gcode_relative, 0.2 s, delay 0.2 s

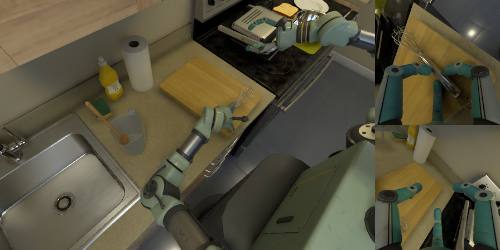R 501 -420 292, 82 30 -48, 37 -93 5, 70, tips 0 -43 146, 37 22 146, -37 22 146. L 411 -252 50, 5 -71 -71, -89 28 -35, 28, tips 0 22 133, 19 -11 133, -19 -11 133. Camera 241 221 740, 32 -39 -86, -71 -70 5

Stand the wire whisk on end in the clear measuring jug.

T1 G91 G1 X0.0 Y0.0 Z0.0 A0.0 B0.0 C0.0 S69.6
T2 G91 G1 X-0.3 Y0.0 Z-0.5 A0.0 B0.0 C0.0 S3.0
T2 M100 (thumb) 0.0 -3.6 0.1
T2 M100 (index) -3.0 1.8 0.1
T2 M100 (middle) 2.9 1.7 0.1
